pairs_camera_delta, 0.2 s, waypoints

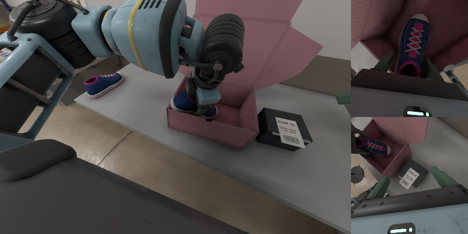R 379 -59 242, -31 10 95, 86 -39 32, 110. L 71 -53 400, -4 33 94, 16 93 -32, 78. Base. Camera 385, 0 -63 -77

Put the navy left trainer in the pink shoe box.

R: position x=+0 y=+0 z=+0 | L: position x=+0 y=+1 z=+3 rotation rx=+0.0 ry=+0.1 rz=+0.0 | base forward=+0 left=+0 turn_left=+0.0
